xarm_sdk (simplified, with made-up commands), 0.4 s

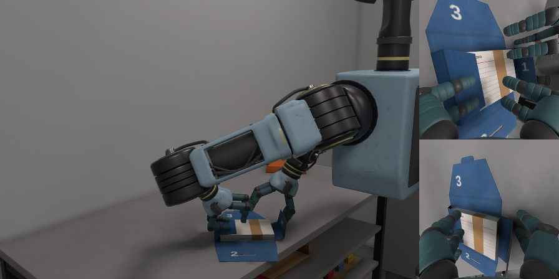R 410 -70 41, 37 30 -88, -62 -63 -47, 92, tips 19 -54 131, 19 54 131, -19 55 131, -19 -54 131. L 430 39 36, -23 -61 -76, -72 -42 55, 36, tips 19 26 110, 19 -26 111, -19 -23 108, -19 26 111. Base. Camera -268 865 496, 68 -70 -20, -72 -70 -1
right.set_servo_cartesian([410.0, -70.4, 40.7, -151.9, -2.6, -46.0])
right.set_gripper_position(702)
right.move_thumb(18.5, -54.4, 131.2)
right.move_index(18.6, 54.1, 131.2)
right.move_middle(-18.6, 54.6, 131.0)
right.move_ring(-18.6, -54.1, 131.0)
left.set_servo_cartesian([430.2, 38.8, 35.6, 144.2, -19.9, -45.7])
left.set_gripper_position(277)
left.move_thumb(18.6, 26.2, 110.5)
left.move_index(18.6, -26.5, 110.8)
left.move_middle(-18.6, -22.8, 108.1)
left.move_ring(-18.6, 25.9, 110.5)
base.move(0.0, 0.0, 0.0)

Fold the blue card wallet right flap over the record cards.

right.set_servo_cartesian([414.3, -66.4, 42.3, -151.9, -2.7, -46.0])
right.set_gripper_position(701)
right.move_index(18.6, 54.0, 131.3)
right.move_middle(-18.6, 54.7, 131.0)
right.move_ring(-18.6, -54.1, 131.5)
left.set_servo_cartesian([428.9, 38.8, 33.2, 143.7, -20.0, -45.5])
left.set_gripper_position(278)
left.move_thumb(18.6, 26.1, 110.3)
left.move_index(18.6, -25.8, 110.1)
left.move_middle(-18.6, -31.5, 113.8)
left.move_ring(-18.6, 26.2, 110.6)
base.move(-0.1, 0.0, 0.0)
